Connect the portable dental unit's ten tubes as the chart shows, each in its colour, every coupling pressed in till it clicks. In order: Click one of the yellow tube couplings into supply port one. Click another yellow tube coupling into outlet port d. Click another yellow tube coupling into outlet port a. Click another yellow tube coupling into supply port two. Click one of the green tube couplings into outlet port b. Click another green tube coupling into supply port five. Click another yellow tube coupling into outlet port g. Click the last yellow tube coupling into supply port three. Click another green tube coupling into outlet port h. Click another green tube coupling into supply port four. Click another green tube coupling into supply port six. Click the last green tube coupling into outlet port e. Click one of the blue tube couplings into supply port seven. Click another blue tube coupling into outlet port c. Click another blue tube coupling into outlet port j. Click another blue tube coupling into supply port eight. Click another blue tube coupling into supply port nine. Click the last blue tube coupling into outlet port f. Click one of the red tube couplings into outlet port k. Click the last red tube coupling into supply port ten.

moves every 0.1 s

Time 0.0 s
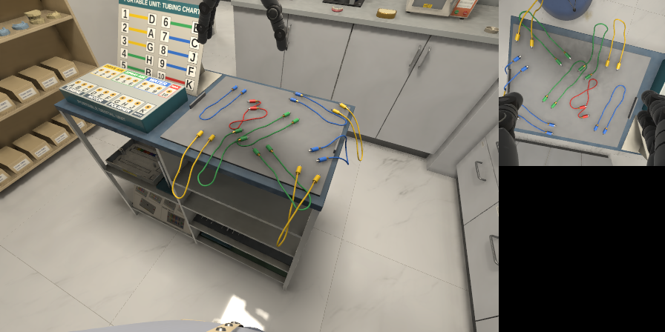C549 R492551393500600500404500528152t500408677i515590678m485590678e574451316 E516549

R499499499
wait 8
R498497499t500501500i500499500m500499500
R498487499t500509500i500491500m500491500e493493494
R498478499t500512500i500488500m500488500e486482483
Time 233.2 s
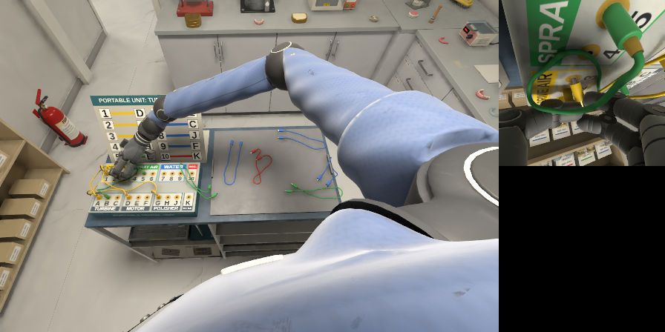C559 R365701368431558457532471410000t500490659i515511660m485505660e523600391 E475558

R511498505
R512500505
R511501505t500512492
R508502504i500490494
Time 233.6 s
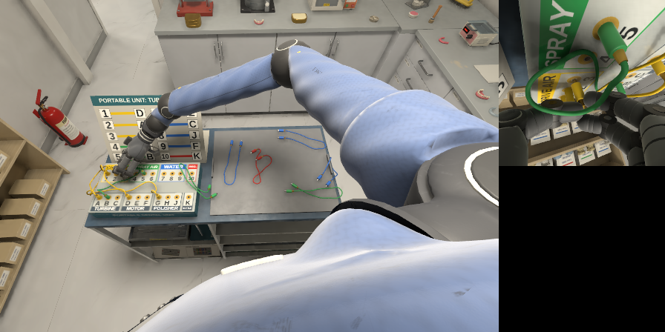C559 R368700370431558457532471410000t500491659i515511661m485505660e526600392 E475558

R503502502
hold
hold
R496503500
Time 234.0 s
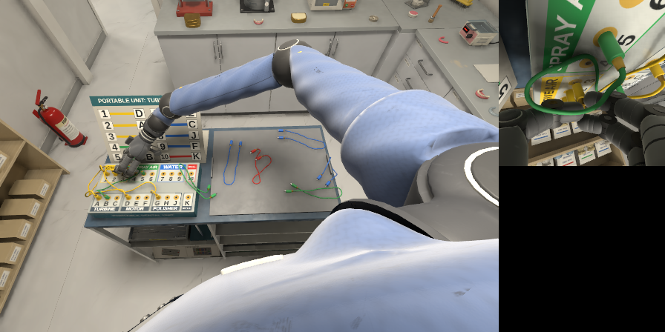C559 R369701370431558457532471410000t500491658i515512660m485505660e527599392 E475558

R495505500
R496507500
R497509499
R498511499
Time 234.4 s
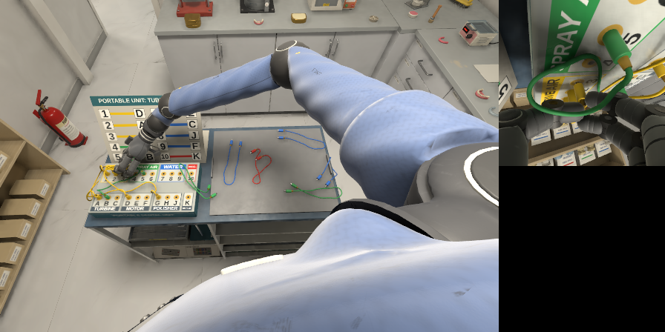C559 R368701371431558457532471410000t500492657i515513661m485506659e525600392 E475558

R498512499
hold
hold
R499510498
R499506498t500507495i500491495m500491496
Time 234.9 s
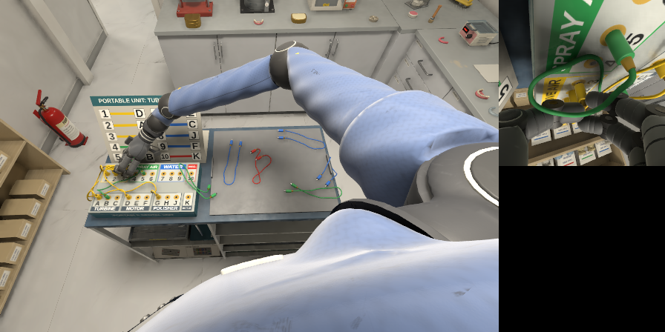C559 R367701371431558457532471410000t500492657i515513661m485506659e525600392 E475558

R499502498t500497499i500499497m500502499
R499500498t500487503i500507499m500513501
R500498498t500484504i500510500m500517502
R502497499t500483504i500510501m500517502
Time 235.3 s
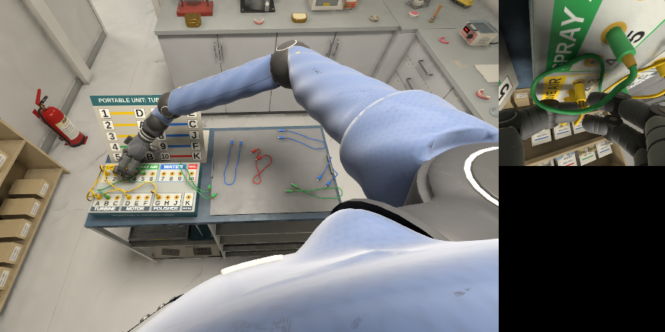C559 R368701371431559457531471410010t500484658i515518659m485515659e526600391 E475558

R503495499t500487503i500505501m500510501
R506488501t500495499m500503500e505492504
R509482504t500501499m500499500e510488506
R511481506t500503499e511487506
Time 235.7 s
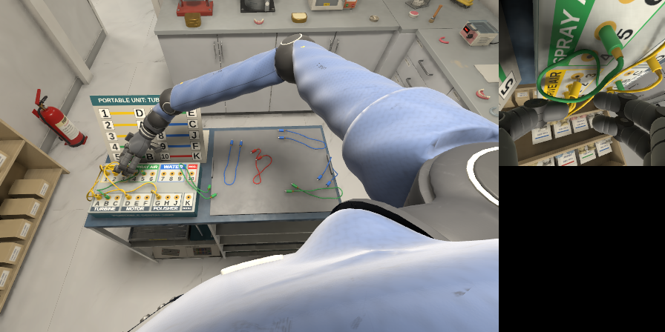C559 R371696372431559458531471409028t500473659i515523660m485524660e530596393 E475558

R510483504
R506489503
Rt500501500
hold
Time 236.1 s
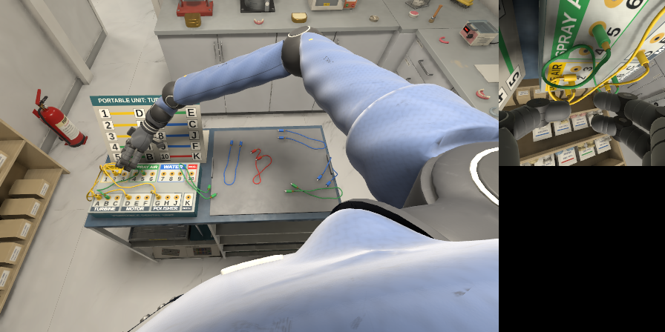C559 R374692374431559457531471410025t500475659i515523660m485522660e533593395 E475558

hold
hold
hold
hold
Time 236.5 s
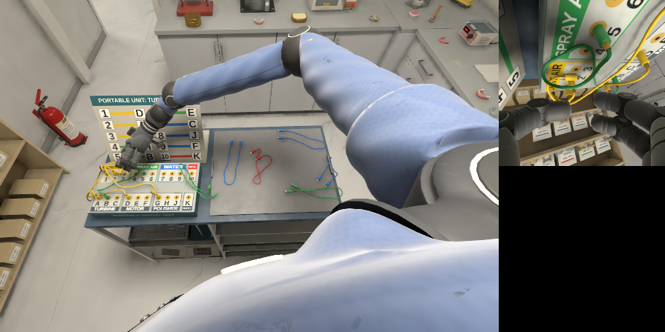C559 R374692373431559457531471410024t500476659i515523660m485522660e533593395 E475558

R496501505499502498500t500502500i500498500m500498500
R493503511497504495500t500502499i500499499m500499499
R493502508494508489500t500504498i500496499m500497499
R496500504492514483500t500501499i500499500m500499500
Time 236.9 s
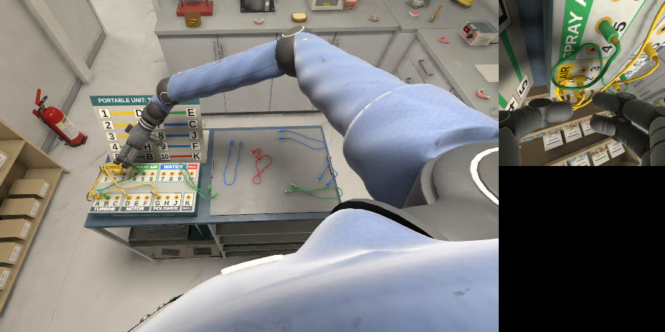C559 R372694377435564459519461410020t500479658i515520659m485521659e529593394 E475558

R497499501491517479500t500503498i500497499m500497499
R497499500490519478500t500499501i500501501m500500501
R496499501491521478500
R497499502492522479500i500501501
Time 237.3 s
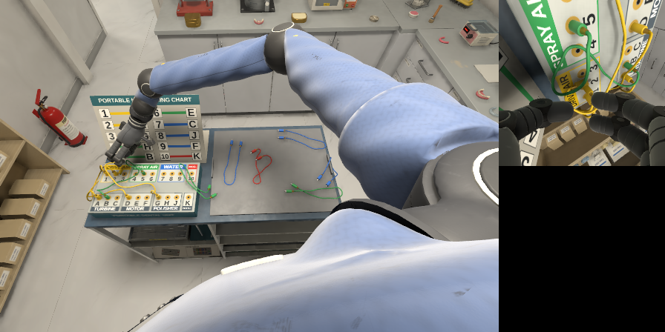C559 R371694378446578467477449417020t500478658i515520660m485520660e521590394 E475558

R496499502493522479500e470490496
R497500502494523479500
R496499501495524480500
R496499500496525481500
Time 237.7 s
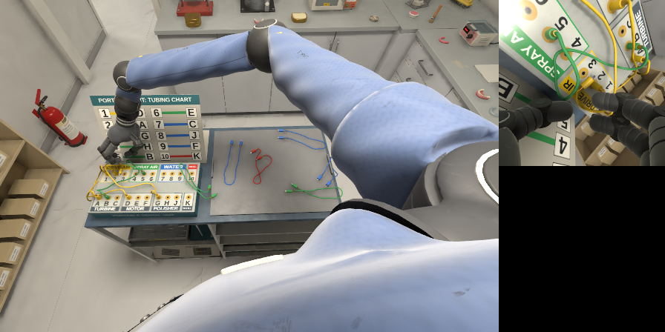C559 R370695380461589476435454439020t500478659i515521660m485520660e510587392 E475558

R496499500498525482500
R496500501499526482500
R496500501499527483500e461493487
R496500501501527484500e460494485
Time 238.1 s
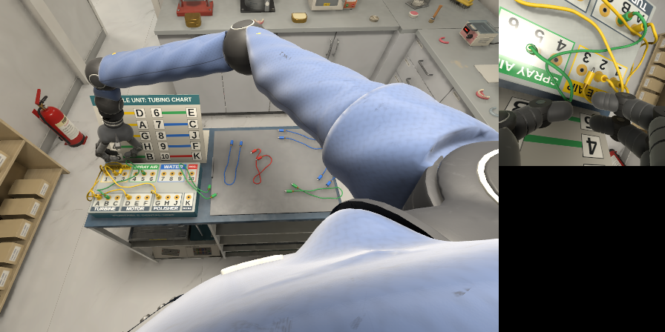C559 R369695382477596486407474473020t500478659i515521660m485520660e496585387 E475558

R496500501502527484500e460496482
R496501500503527485500
R497501500504526486500
R497501500505524488500e461493479
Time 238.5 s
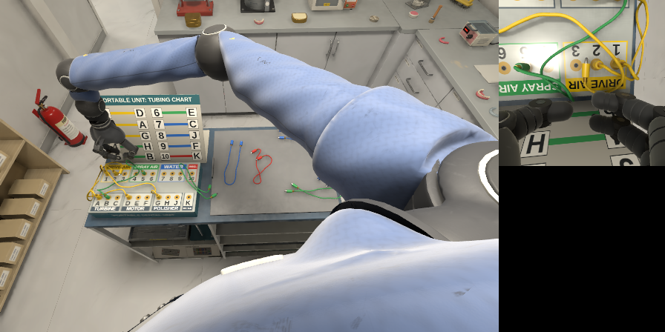C559 R369696383494600495401494513020t500478659i515521660m485520660e481584380 E475558

R497504501505517492500e466490483
R497506502503511495500e475494486
R498504502
R499501500501501499500
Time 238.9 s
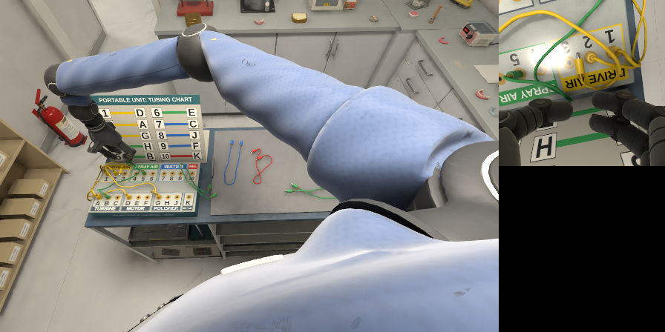C559 R368698384500600499404500527020t500478659i515521660m485520660e472581375 E475558

hold
hold
R499504492500502500500
R498510486500503500500
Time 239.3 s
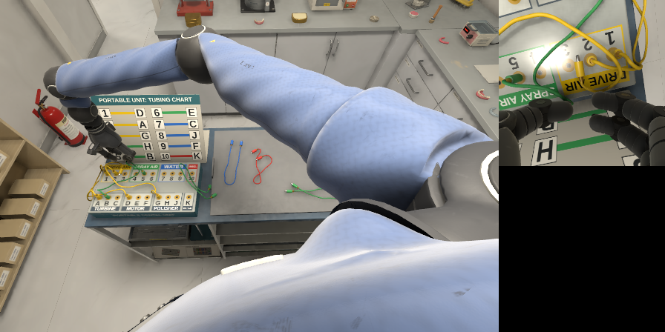C559 R368700382500600499404500529020t500478659i515521660m485520660e471582375 E475558

R498514484501503500500
R498515485501504500500
R498515489
R499512495
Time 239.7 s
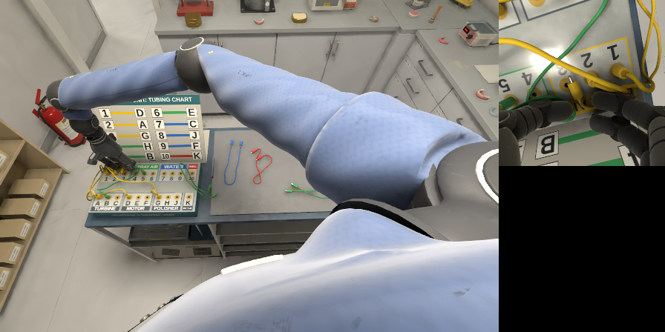C559 R367707377500600500405500533020t500478659i515521660m485520660e470587372 E475558

R500508498
R501505499
hold
R500502499
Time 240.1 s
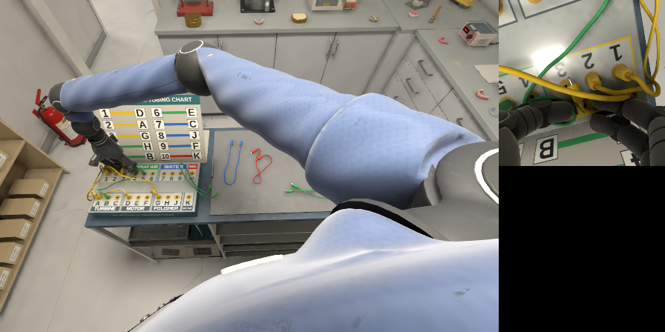C559 R367709377500600500405500533020t500478657i515521660m485520660e469589372 E475558

hold
hold
R500501499t500503502i500496500m500496500
R500500499t500504502i500495500m500495500
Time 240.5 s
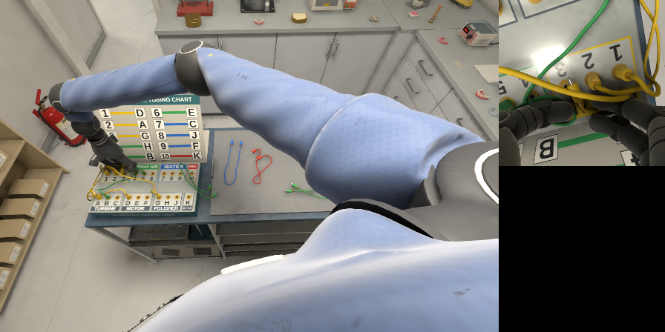C559 R367708377500600500405500533018t500479658i515519660m485519660e469589371 E475558

Rt500499501i500495500m500495500
Ri500495500m500495500
Ri500495500m500495500
Ri500495500m500495500
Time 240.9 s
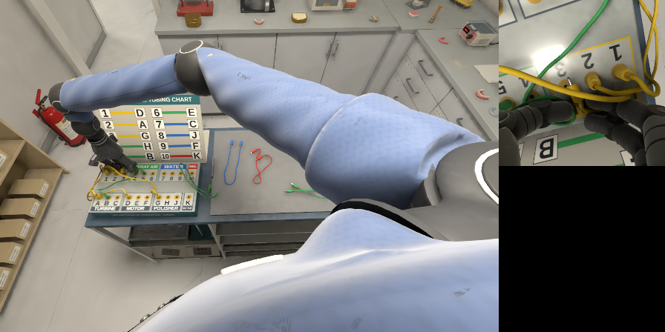C559 R367708377500600500405500533013t500478658i515513660m485513660e469588371 E475558

R500500499i500494500m500495500
Rt500500501i500494500m500495500
Ri500494500m500495500
Ri500494500m500495500
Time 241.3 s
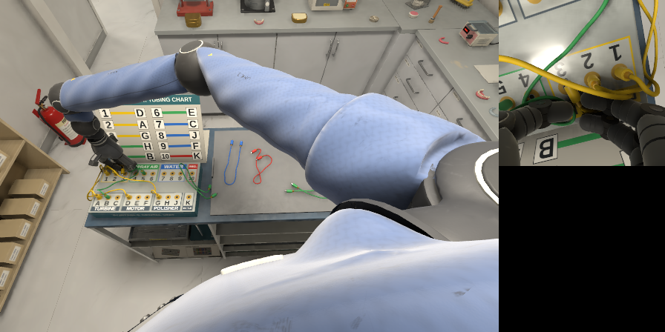C559 R367708377500600500405500533007t500478658i515507661m485507660e470588371 E475558

R500498499t500501501i500498500m500498500
R500496499t500505499i500497498m500498498
R500493499t500510497i500494496m500495496
R500489498t500514494i500491494m500491495
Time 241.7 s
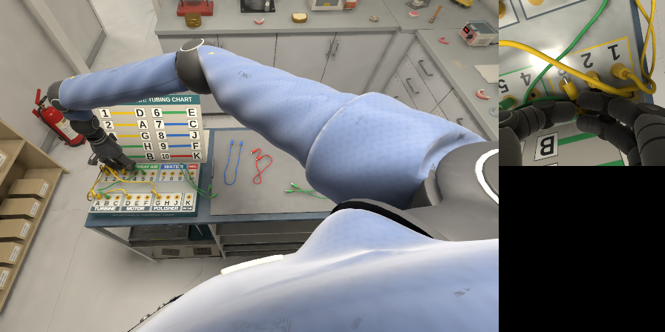C559 R367706377500600500405500533000t500484656i515502658m485503658e470588372 E475558

R500484498t500510496i500493496
R500481499t500508497i500494497m500493497
R500482499t500507497i500493497m500494497e499485503
R500486499t500507497e497484502
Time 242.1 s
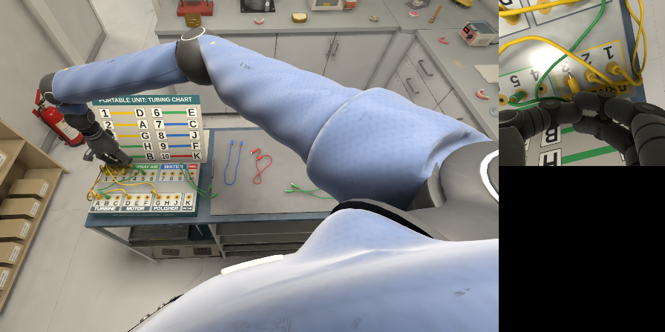C559 R367699377500600501405499533000t500489655i515499657m485499657e471583374 E475558

R500492499t500507497i500494497m500494497
R500497499
Ri500498498m500498498
Rt500504499i500501499m500501499
Rt500500501i500504501m500504501
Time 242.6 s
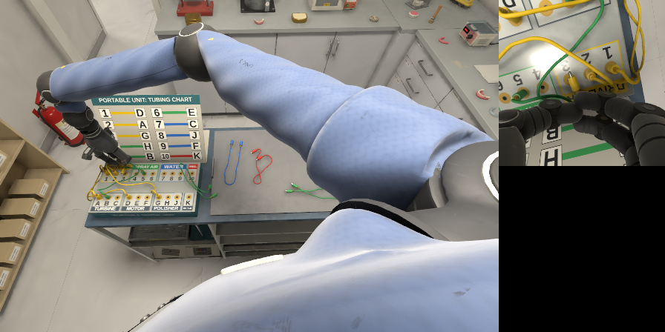C559 R367698377500600500405500533000t500490656i515501658m485501658e471581375 E475558

R500499499500499500500t500498501i500505501m500505501
R501499501500497500500t500493502i500511502m500511502
R502499503500495500500t500488502i500516502m500516502
R502499505500493500500t500488501i500518501m500517501
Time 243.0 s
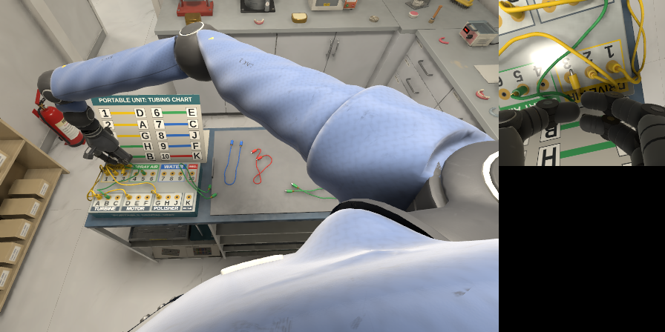C559 R367698378500600500404500528005t500484658i515511660m485511659e471580375 E475558

R502499506500492500500t500492501i500512501
R502499505500493500500i500506500m500506500
R501499505500493500500
R501499506500492500500
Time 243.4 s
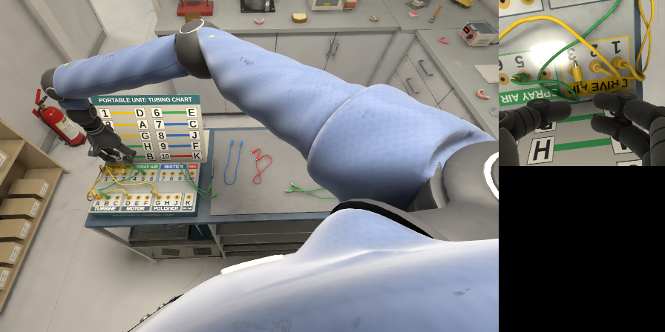C559 R368699381500600500401500517024t500476659i515522660m485522660e471579375 E475558

R501499505500493500500
R502499504500494500500
R501499502500496500500
hold
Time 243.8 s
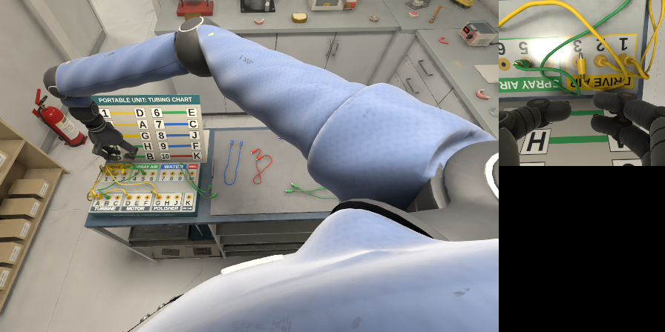C559 R369699384500600499400500508024t500476659i515522660m485522660e471578376 E475558

R500498499
hold
R500499499
R500501497501502500500t500501500i500499500m500499500
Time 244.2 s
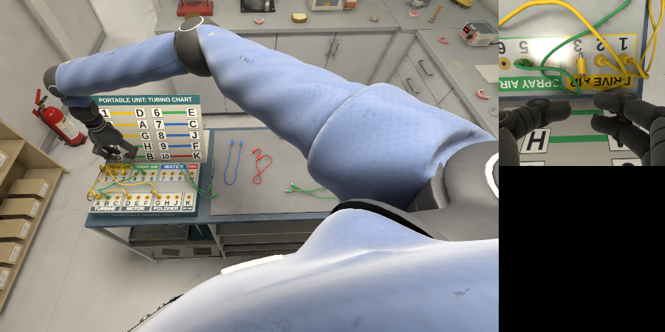C559 R369699384500600499400500508024t500476659i515522660m485522660e471578376 E475558

R500504493501506500500
R500506490500511500500
R500508487500514500500
R500510487500514500500
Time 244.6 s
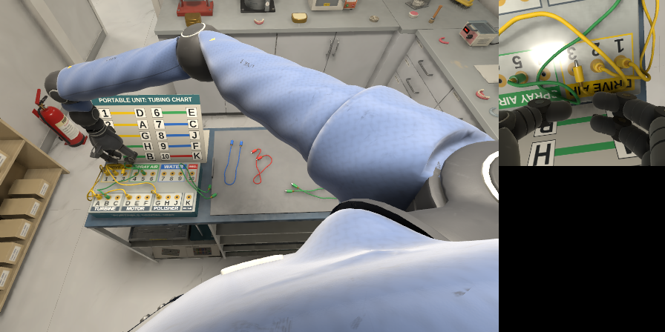C559 R369702380500600500403500523022t500477659i515521660m485521660e472582375 E475558

R500511488500512500500
R500511492500508500500
R500511495
R500509498
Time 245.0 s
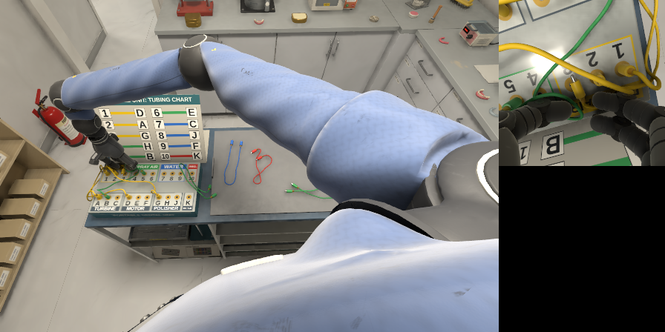C559 R369707377500600500406500535022t500477659i515521660m485521660e472587373 E475558

R499506499
hold
R500500498
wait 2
Rt500504500i500496500m500496500
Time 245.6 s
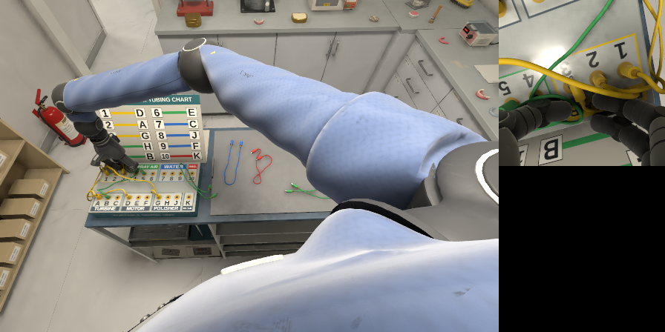C559 R369709377500600500406500534022t500477659i515521660m485521660e471588373 E475558

Rt500505500i500495500m500495500
Ri500495500
Rt500504500i500495500m500495500
Rt500504500i500495500m500495501
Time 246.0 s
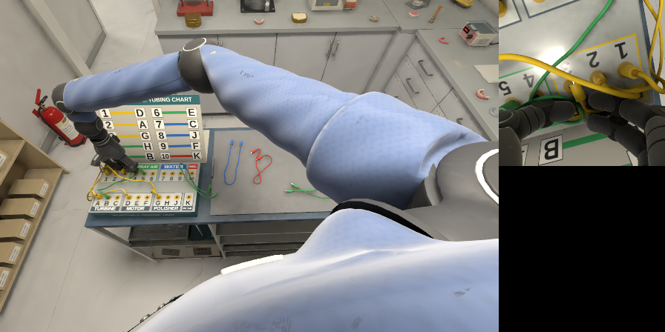C559 R369709377500600500406500534013t500481659i515516660m485516660e471588373 E475558

Ri500495500
Rt500504499i500495500m500495500
Rt500505499i500495500m500494500
Rt500505499i500500499m500494499
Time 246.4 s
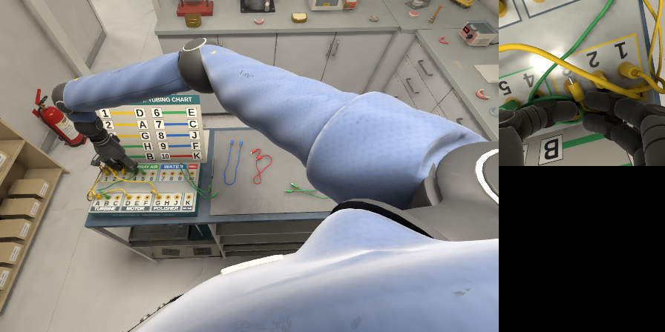C559 R369709377500600500406500534006t500483659i515511661m485511661e471588373 E475558

Rt500500499i500501499m500494499
Rm500494499
Rt500501499m500498499
Rt500506498i500496499m500498498
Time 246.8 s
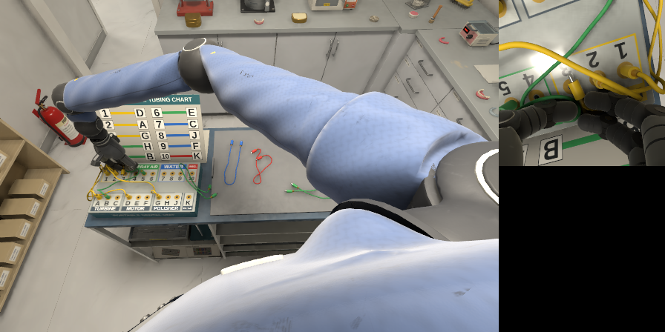C559 R369709377500600500406500534003t500483659i515512660m485506660e471588373 E475558

Rt500511495i500493497m500495496
Rt500513493i500490495m500492495
R500497499
R499495499t500509495
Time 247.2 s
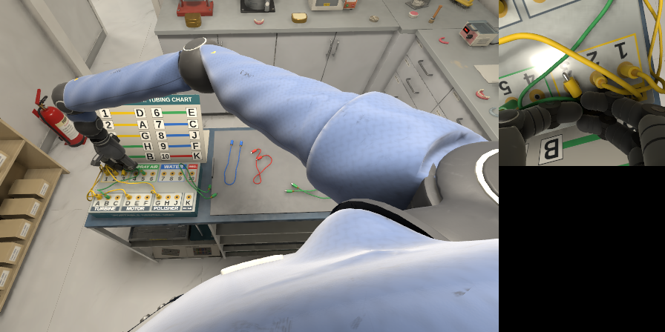C559 R369708377500600500406500534000t500489657i515507658m485505658e472588373 E475558

R499493498t500510495i500494497m500492496e496494499
R499490498i500495498
R500484499m500491496
R500481499t500510494i500494497
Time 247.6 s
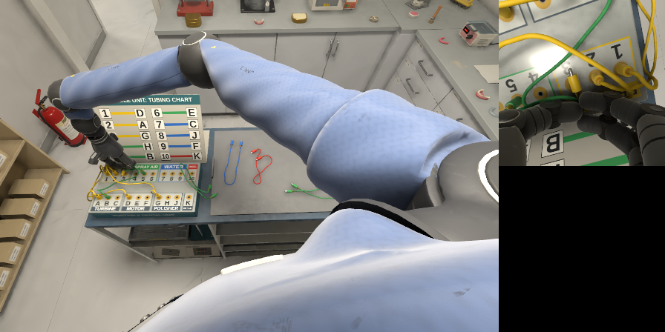C559 R369704377500600500406500534000t500489658i515506658m485505659e472585374 E475558

R500482499m500490495e498489502
R501486499t500511493i500493497e495488501
R500491499e497491500
Re496499498
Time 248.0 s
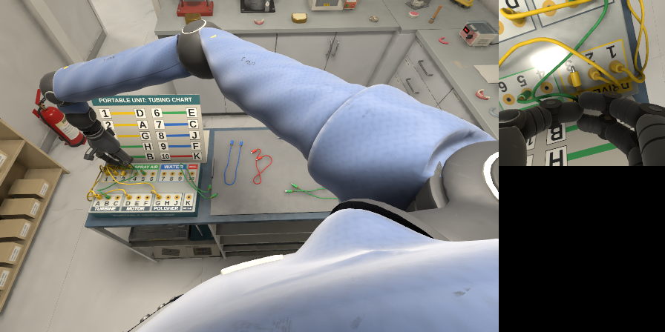C559 R369699377500600500406500534000t500489658i515506658m485505660e472579376 E475558

R500499499
hold
hold
hold
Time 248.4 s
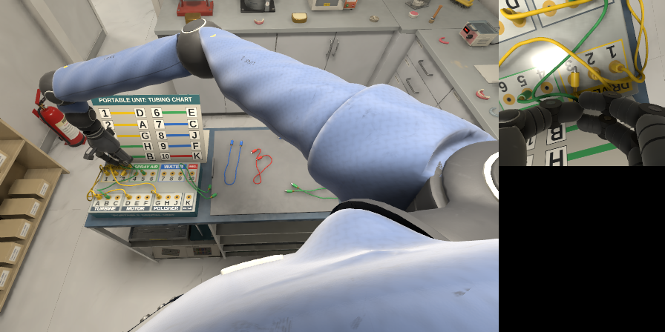C559 R369698377500600500406500534000t500489658i515505658m485505660e472579376 E475558

hold
hold
R505499503
R511499508t500510494i500494497m500491495
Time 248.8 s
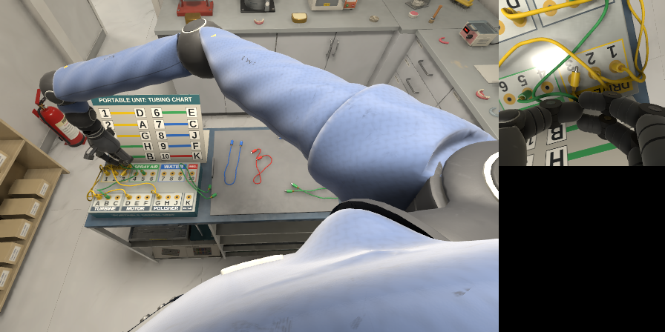C559 R370698378500600500406500534000t500489658i515505658m485505660e473579377 E475558

R516499511t500509495i500495498m500492496
R519500511t500508495i500496498
R520502510t500507496m500493497
R518503507
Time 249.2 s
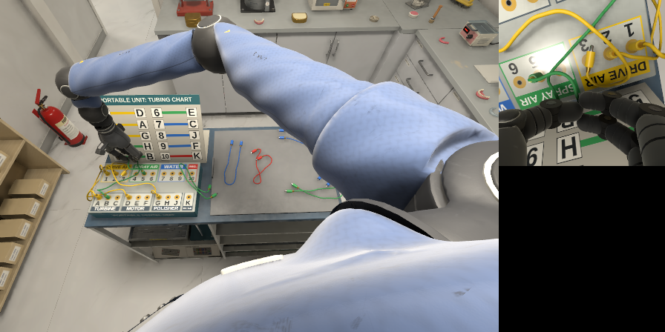C559 R377699383500600500406500534000t500489659i515506659m485505660e481580381 E475558

R517505505i500497498
R516506504
R513508503
R508509501t500506496m500494497e501504500
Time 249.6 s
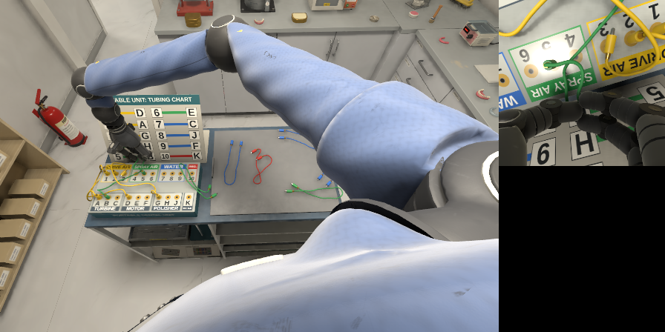C559 R384702386500600500406500534000t500489659i515506659m485505660e487582384 E475558

R504508500
R501505499
R500503499
hold
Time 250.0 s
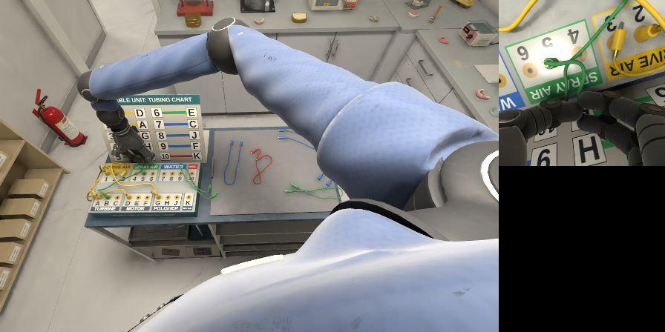C559 R385705386500600500406500534000t500489659i515506659m485505660e487583384 E475558

R500499499
Ri500497499
hold
Rt500501497i500502499m500500498
Rt500493499i500511500m500510499
Rt500487500i500516501m500517500
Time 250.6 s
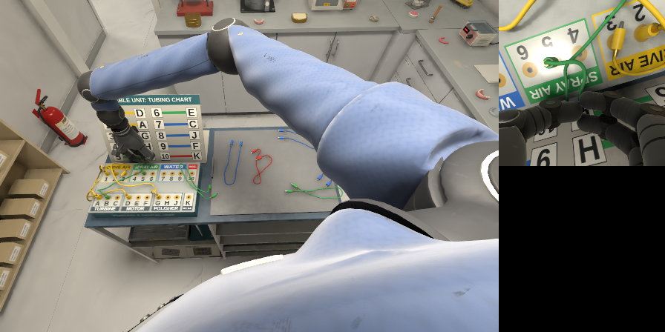C559 R385706386500600500406500534000t500488657i515508658m485506659e487583384 E475558

Rt500487502i500516502m500518501
Rt500492501i500512501m500515501
Ri500505500m500505500
Ri500501500
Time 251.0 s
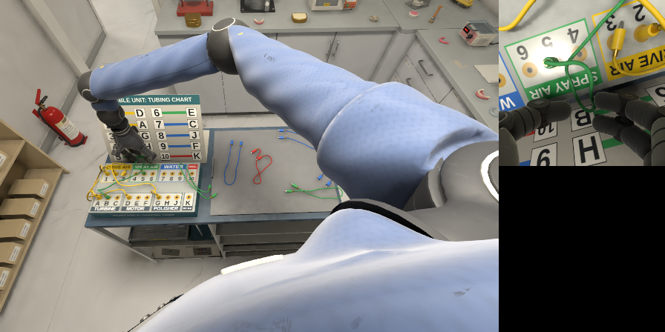C559 R385706386500600500406500534026t500476659i515524660m485525660e487583384 E475558

Ri500499500m500498500
hold
Ri500499500
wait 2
R500496499
R500493499
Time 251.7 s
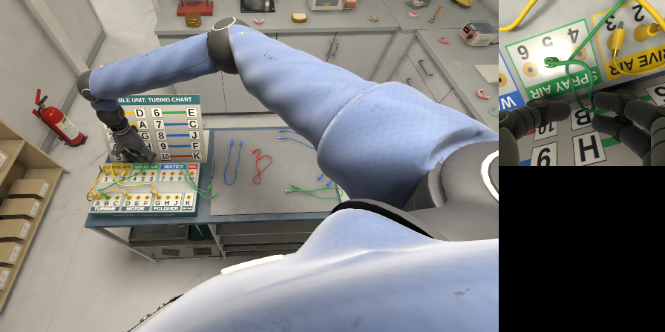C559 R385705386500600500406500534025t500476659i515523660m485523660e488583384 E475558

R500491499
R500490498
R501488498
R502486498
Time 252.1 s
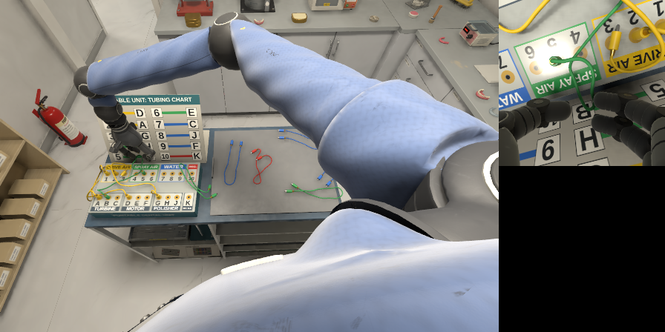C559 R386700386500600500406500534025t500476659i515523660m485523660e489580385 E475558

R501483498e498484503
R498483498e493476502
R489488497500498500500e484484496
R480496496500496500500
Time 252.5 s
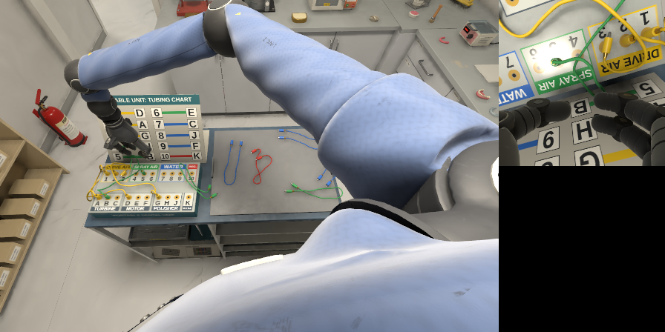C559 R383695385499600500405500532025t500476659i515523660m485523660e486572386 E475558

R476501495500496499500
R475502495500497500500
R475501495500497500500
R478501496501496500500
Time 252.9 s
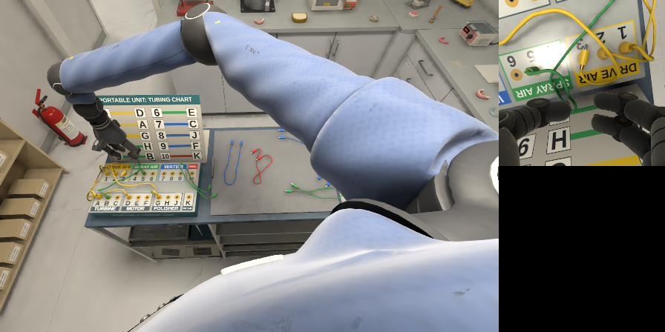C559 R372696384500600499404500527025t500476659i515523660m485523660e476573379 E475558

R485503496501496500500
R494504496
R503504498
R508503499
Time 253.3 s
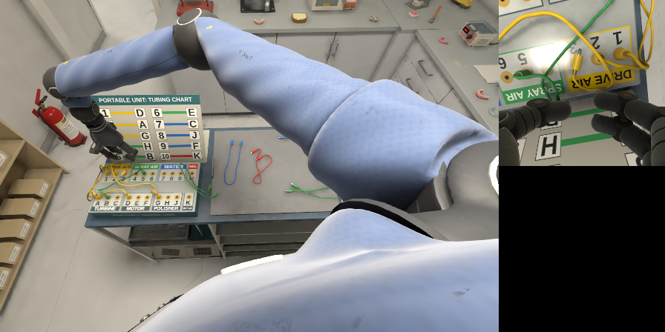C559 R371698383501600500403501525025t500476659i515523660m485523660e472575377 E475558

hold
R502499499
R500499498500499500500
hold
